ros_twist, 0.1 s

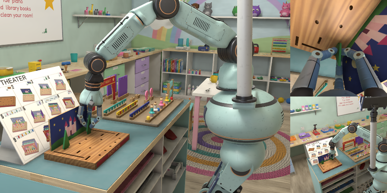R 495 380 63, 13 1 -99, 99 1 13, 4, tips 0 -12 147, 6 6 145, -7 6 145. Base. Camera -120 1361 476, 35 -90 -25, -93 -36 2

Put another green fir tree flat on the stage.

twist: {linear: {x: -0.006, y: -0.002, z: -0.025}, angular: {x: -0.04, y: -0.24, z: 0.01}}
gripper: {position: 0.000}
thumb: {thumb_x: 0.000, thumb_y: 0.000, thumb_z: 0.000}
index: {index_x: 0.000, index_y: 0.000, index_z: 0.000}
middle: {middle_x: 0.000, middle_y: 0.000, middle_z: 0.000}
cmd_vel: {linear: {x: 0.000, y: 0.000}, angular: {z: 0.00}}
